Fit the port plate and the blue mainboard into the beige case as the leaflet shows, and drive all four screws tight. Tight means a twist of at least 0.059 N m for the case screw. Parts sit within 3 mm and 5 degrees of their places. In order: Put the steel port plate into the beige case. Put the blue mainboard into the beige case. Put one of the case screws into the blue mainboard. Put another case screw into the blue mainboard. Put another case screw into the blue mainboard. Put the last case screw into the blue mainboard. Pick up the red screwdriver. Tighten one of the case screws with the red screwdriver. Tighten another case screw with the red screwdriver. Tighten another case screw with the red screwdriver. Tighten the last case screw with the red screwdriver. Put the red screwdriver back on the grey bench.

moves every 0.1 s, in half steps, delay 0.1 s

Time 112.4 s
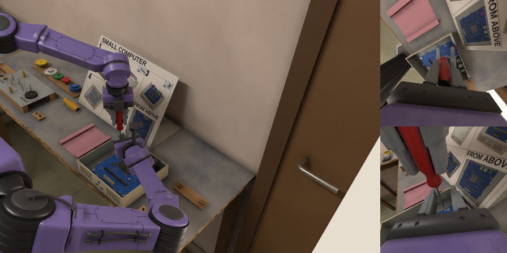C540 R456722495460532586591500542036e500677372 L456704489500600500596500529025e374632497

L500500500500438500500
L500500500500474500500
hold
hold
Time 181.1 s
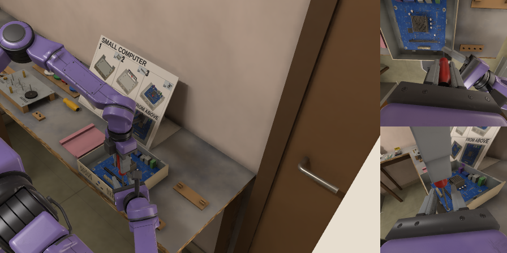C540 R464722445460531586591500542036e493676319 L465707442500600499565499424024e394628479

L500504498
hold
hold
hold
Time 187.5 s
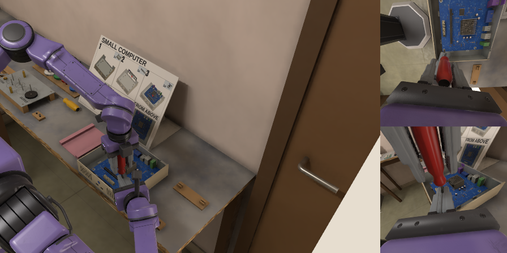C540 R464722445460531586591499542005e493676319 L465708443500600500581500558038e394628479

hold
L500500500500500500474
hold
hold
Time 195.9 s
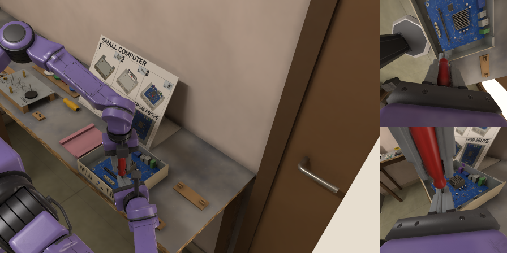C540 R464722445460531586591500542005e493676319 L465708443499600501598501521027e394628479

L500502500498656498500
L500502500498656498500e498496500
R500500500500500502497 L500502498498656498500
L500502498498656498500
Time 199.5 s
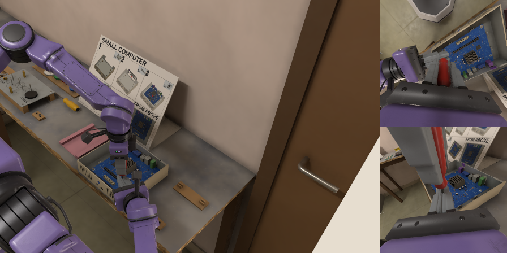C540 R464722445460531586591501542005e493676319 L465708442501600499490501600027e393629480

L498502502502500502511
L500500502500498502500
L500500502500466502500
L500498500500420502500
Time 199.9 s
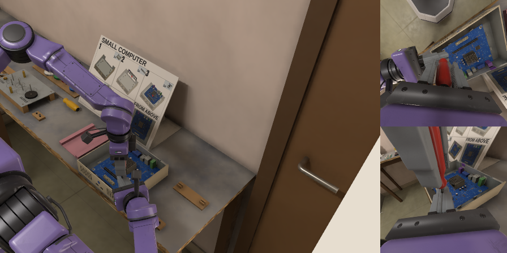C540 R464722445460531586591500542004e493676319 L465708442500600500490500599038e394629480

L500498500500380500500e500494496
L500498500500356500500
L500498500502348500500
L500498500500346500500
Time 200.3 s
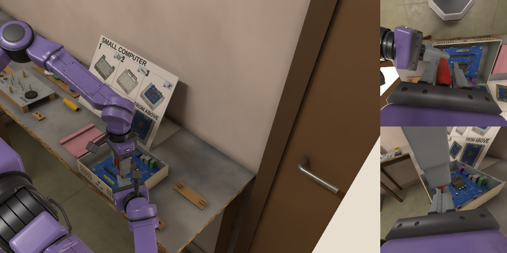C540 R464722445460531586591500542004e493676319 L465708442500600500435500576038e394628480

L500500500500344500500
L500500500500344500500
L500500500500344500500
L500500500500344500500
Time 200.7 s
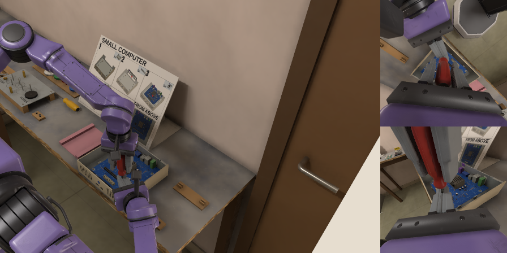C540 R464722445460531586591500542004e493676319 L465708443500600500400500493038e394628480

L500500500500344500500
L500500500500344500500e500496498
L500500500500344500500
L500500500500344500500
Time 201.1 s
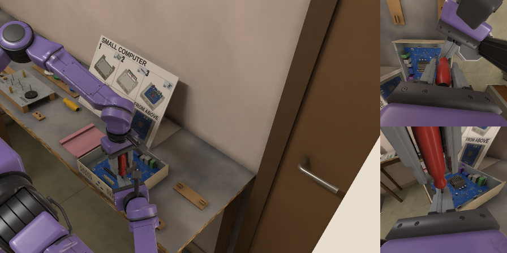C540 R464722445460531586591500542004e493676319 L465708442500600500430500428038e394628480

L500500500500344500500
L500500500500344500500
L500500500500344502500
L500500500500344502500
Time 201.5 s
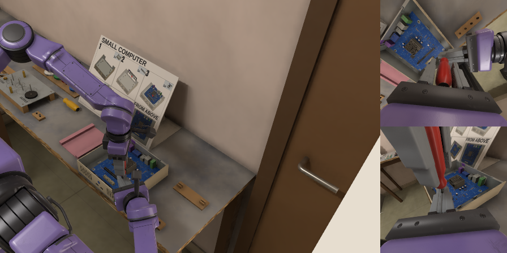C540 R464722445460531586591500542004e493676319 L465708442500600500506500400038e394628479

L500500500500344502500
L500500500502344500500e500494496
L500500500502344500500
L498500500502344500500
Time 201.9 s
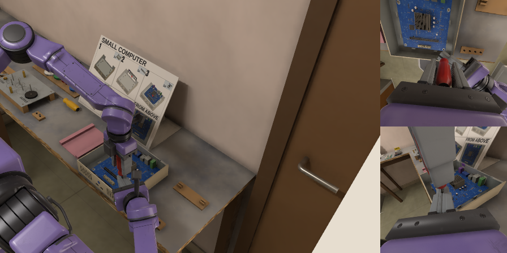C540 R464722445460531586591500542004e493676319 L465708443500600500578500438038e394629480

L498498500500344500500
L498500500500342500500
L500500500500342500500
L500500500500344502500
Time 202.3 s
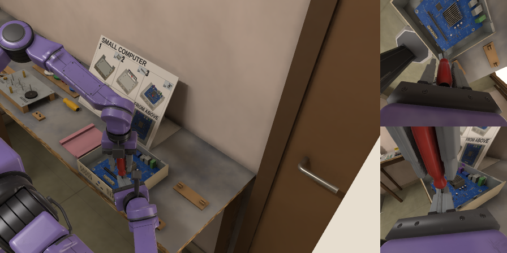C540 R464722445460531586591500542004e493676319 L465708442500600500596500527038e394628479

L500500500500352502500
L500500500500362500500e500496498
L500500500500396500500
L500500500500436500474
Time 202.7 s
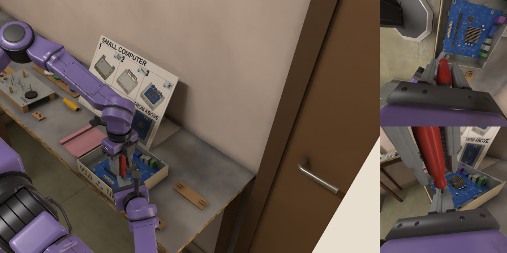C540 R464722445460531586591500542004e493676319 L465708443500600500552500585038e394628479

hold
hold
hold
L500500500500502500500
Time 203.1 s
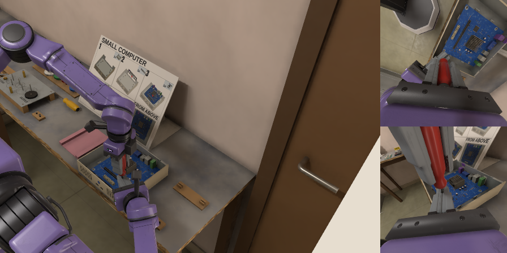C540 R464722445460531586591500542004e493676319 L465708442500600500541501591027e394628479

L500500500500534500500
L500500500500578500500
L500502500500620498500
L500502500500644498500
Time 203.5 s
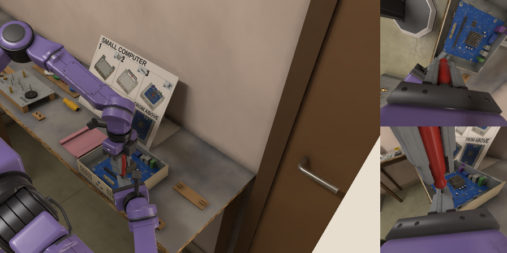C540 R464722445460531586591500542005e493676319 L465708442499600500560501580027e394628479

L500502500500652498500
L500500500500656500500
L500500500500656500500
L500500500500656500500
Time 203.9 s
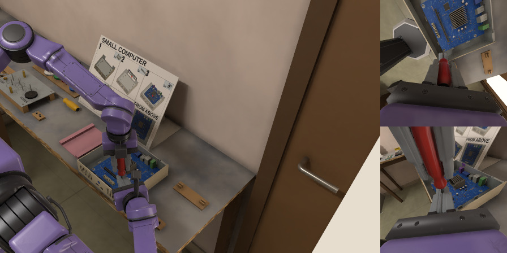C540 R463722445460531586591501542005e493676319 L465708443500600500599500513027e394628479

L500502500498656500500
L500502500498656500500
L500502498498656500500e498496500
L500502498498656500500
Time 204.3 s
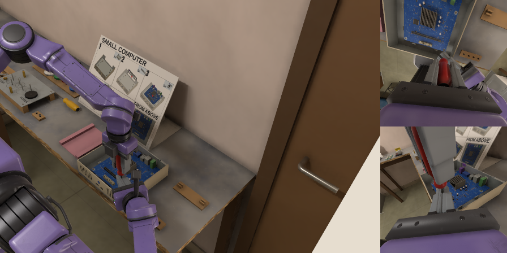C540 R463722445460531586591501542005e493676319 L465708443500600501576501435027e394628479

L500502498498658500500
L500502498498658500500
L500502498498656500500
L500502498498656502500
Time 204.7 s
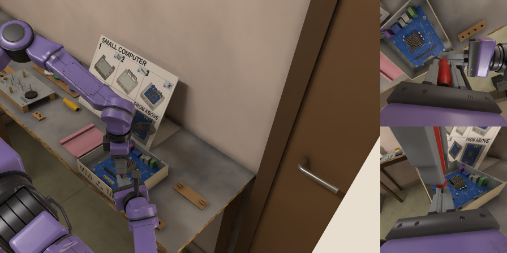C540 R463722445460531586591500542005e493676319 L465708443501600501492501400027e394628479

L498502498498656502500
L498502498498656502500
L498502498496656502500
L498502498496656502500
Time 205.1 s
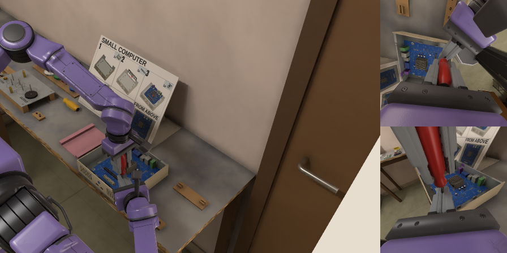C540 R464722445460531586591499542005e493676319 L465708443501600502428502431027e394628479

L496502498496656502500
L496502498498656502500e500498500
L496502498498658502500
L496502498498658502500
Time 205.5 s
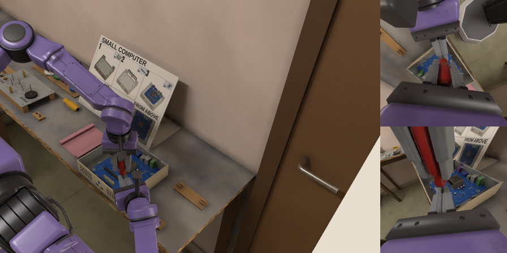C540 R465722445461531587591499541005e493675319 L465708443501600501400501507027e394628480

L496502498498658502500
L496502500498654502500
L496502500500622502500
L496502500500578502500
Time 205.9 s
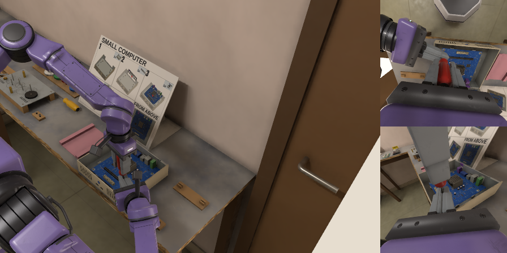C540 R465722445461532587591498541005e493675319 L465708442501600500438501579027e393628480

hold
hold
hold
hold
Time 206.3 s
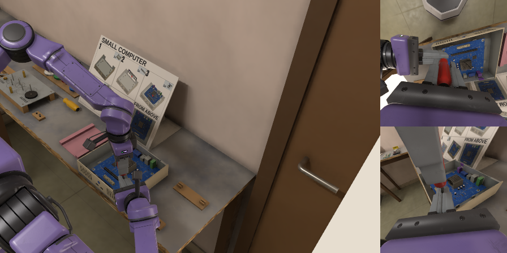C540 R465722445461531587591499541005e493675319 L465708442501600500459500591027e393628480

L498502500500536504500
L498502500500566504500
L498502500500566502500
L496502500500544502500
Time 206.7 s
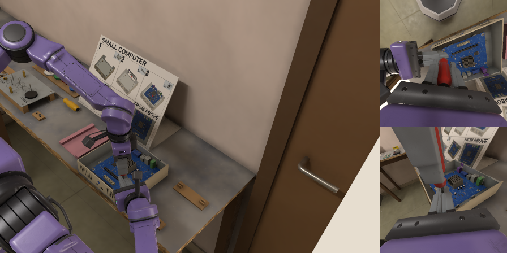C540 R465722445461531587591499541005e493675319 L465708442501600500478500597027e394628480

hold
hold
L498502502
hold
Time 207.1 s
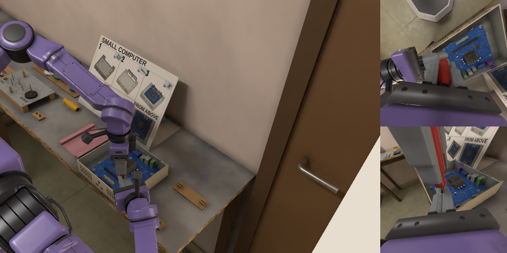C540 R465722445461531586591499542004e493675319 L465708442501600500491500600027e394628480

hold
L498502502500498502515
L498502502500498502511
hold
L498500500
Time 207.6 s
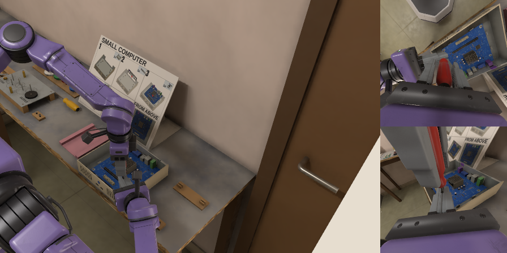C540 R464722445461531586591499542004e493675319 L465709442500600500491500600040e394629480

L498498500500492500500
L498498500500454500500
L498496500500408500500
L500498500500372500500e500494496
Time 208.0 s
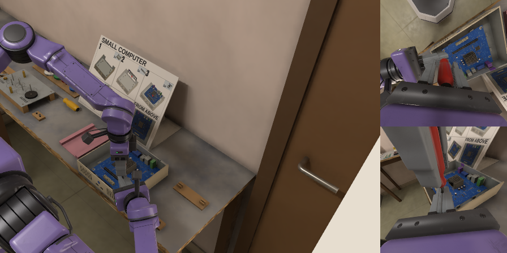C540 R464722445461531586591499542004e493676319 L465708443500600500480500598038e394629480

L500498500500354500500
L500498500500346500500
L498498500500346500500
L498500500500360500500
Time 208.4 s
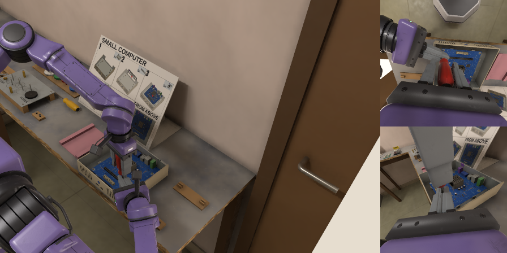C540 R464722445461531586591499542004e493676319 L465708443500600500418500557038e394628479

L498500500500382500500
L498500500500420500500
L500498500500456500474
L500498500500482500500
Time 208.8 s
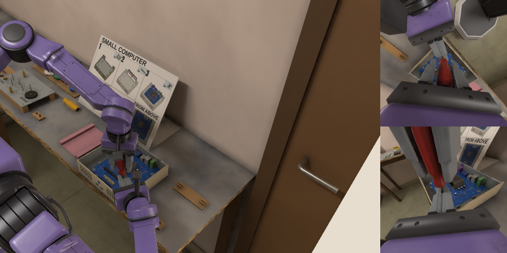C540 R464722445461531586591499542004e493676319 L465708443500600500400500503038e394628480

hold
L496500500
L496500500500508502500
L496500500500546502500
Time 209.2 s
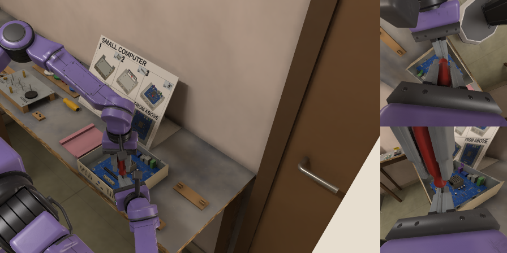C540 R464722445460531586591500542004e493676319 L465708442501600500400501495027e393628480

L498500500500592502500
L498502500500628502500
L498502500500640502500
L498502500500616502500
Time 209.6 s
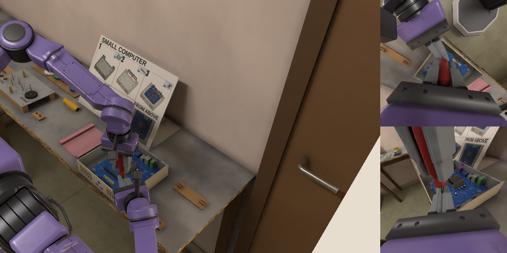C540 R464722445460531586591500542005e493676319 L465708442501600499405501531027e393628480

L498500500500580502500
L498500500502544502500
hold
hold
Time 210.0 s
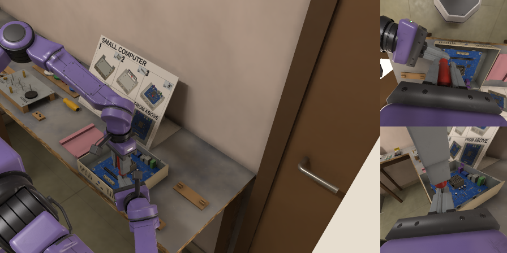C540 R464722445460531586591500542005e493676319 L465708442501600499434501575027e393629480

hold
L498500502
L498500502500500502500
hold
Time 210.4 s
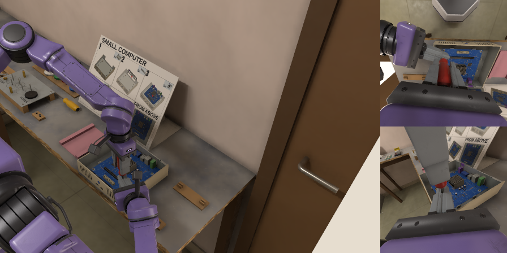C540 R464722445460531586591500542004e493676319 L465708442501600500436501576027e394629480

hold
L498500502500538502500
L498500502502570502500
L498500500502572502500
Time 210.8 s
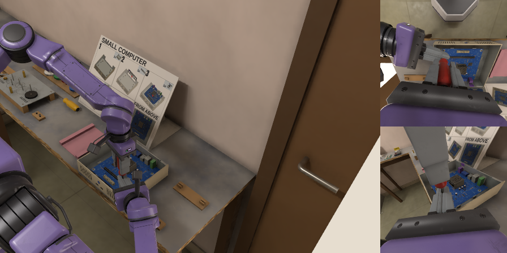C540 R464722445460531586591500542005e493676319 L465708442501600499447501584027e393629480

L498500500502548502500
hold
hold
hold
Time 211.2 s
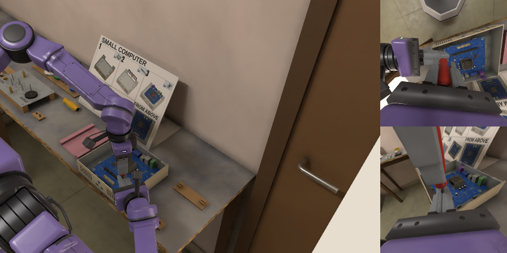C540 R464722445460531586591501542005e493676319 L465708442500600499465501594027e393629480

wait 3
L498500502
hold
hold
L498500502502500502514
L498500502502500502511
hold
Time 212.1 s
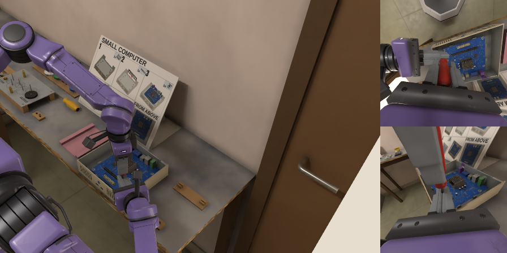C540 R464722445460531586591500542005e493676319 L465708443500600500465501594038e393629480

hold
L500500500500476500500
L500498500500432500500e498494498
L500498500500388500500
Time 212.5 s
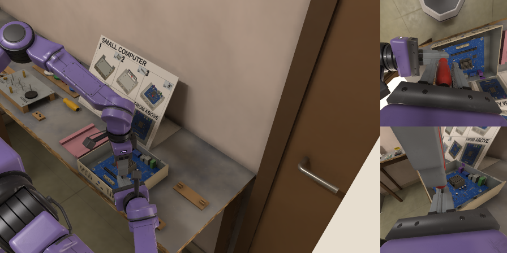C540 R464722445460531586591500542004e493676319 L465708443500600500461500592038e394629480

L498498500500360500500
L500500500500348500500
L500500500500346500500
L500500500500362500500
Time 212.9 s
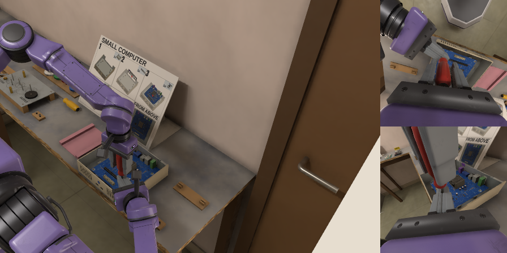C540 R464722445460531586591500542004e493676319 L465708443500600500406500534038e393628480

L500500500500394500500
L500500500500430500500
hold
hold
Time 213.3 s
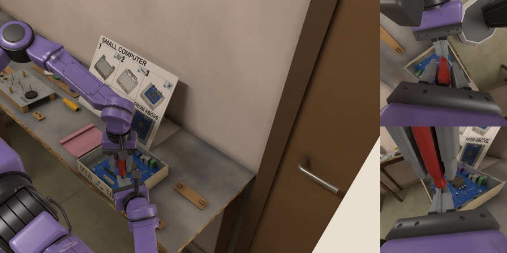C540 R464722445460531586591500542004e493676319 L465708442500600500401500488038e393628480

hold
hold
hold
L500500500500500500475
hold
